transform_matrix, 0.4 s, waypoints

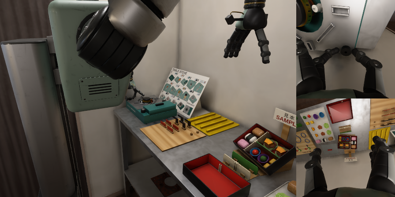R 550 -102 1334, 0 0 -100, 0 100 0, 126, tips 0 -75 145, 23 74 147, 0 74 147, -23 74 147. L 328 714 940, 5 16 -99, -99 -12 -7, 32, tips 0 25 145, 23 -100 131, 0 -24 146, -23 -101 131. Base. Camera 8 -621 1432, 31 89 -34, 94 -34 -3
right matrix: -1.000 0.000 -0.002 0.550 0.000 1.000 -0.003 -0.102 0.002 -0.003 -1.000 1.334; gripper: 0.126; thumb: 0.000 -0.075 0.145; index: 0.023 0.074 0.147; middle: 0.000 0.074 0.147; ring: -0.023 0.074 0.147
left matrix: 0.129 -0.990 0.050 0.328 -0.979 -0.119 0.163 0.714 -0.155 -0.070 -0.985 0.940; gripper: 0.032; thumb: 0.000 0.025 0.145; index: 0.023 -0.100 0.131; middle: 0.000 -0.024 0.146; ring: -0.023 -0.101 0.131
base: 0.000 0.000 0.000

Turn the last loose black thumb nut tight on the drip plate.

left matrix: 0.127 -0.991 0.051 0.343 -0.980 -0.117 0.163 0.702 -0.156 -0.071 -0.985 0.942; thumb: 0.000 0.026 0.144; index: 0.023 -0.103 0.129; ring: -0.023 -0.103 0.129
